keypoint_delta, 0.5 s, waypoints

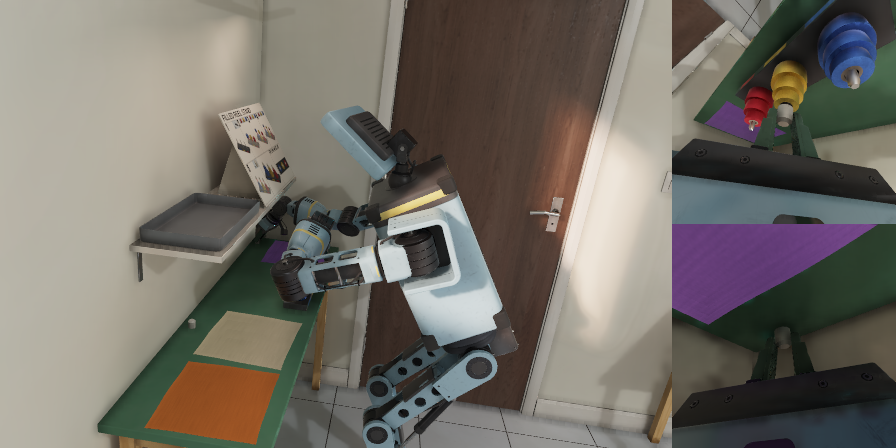R -277 780 1983, -49 84 23, -42 0 -91, 20. L -50 688 1550, -22 87 45, -89 1 -46, 21. Base. Camera 804, 3 33 95, 100 -9 0

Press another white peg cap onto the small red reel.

R500500500490500482508500519 L498492501519502505484502488 B500500500
